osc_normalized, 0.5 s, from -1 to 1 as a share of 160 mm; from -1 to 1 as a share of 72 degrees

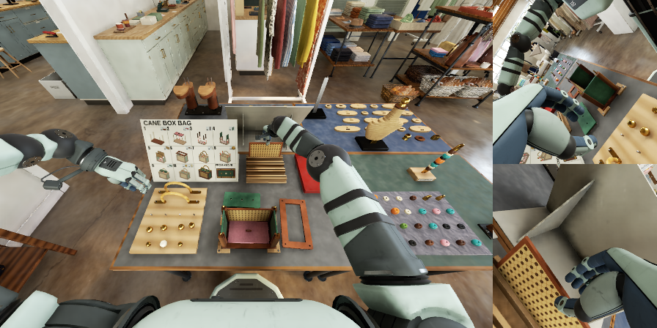R 737 -98 123, 4 0 -100, 99 16 4, 22, tips 12 22 104, 17 56 105, 4 57 105, -10 56 102. L 387 325 251, -3 -17 -98, 14 97 -17, 30, tips 12 -18 105, 20 -60 105, 5 -61 106, -8 -34 56. Base. Head 0 50. Camera 132 2 679, 64 0 -77, 0 -100 0

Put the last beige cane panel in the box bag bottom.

[0.003, -0.001, -0.106, 0.000, 0.000, 0.000, 0.64, -0.003, 0.029, -0.005, 0.000, -0.019, -0.005, -0.001, -0.013, -0.002, 0.000, -0.016, 0.000, 0.000, 0.000, 0.000, 0.000, 0.000, 0.000, 0.25, 0.000, 0.000, 0.000, 0.000, 0.000, 0.000, 0.000, 0.000, 0.000, 0.000, 0.000, 0.000, 0.000, 0.000, 0.000, 0.000, 0.000]
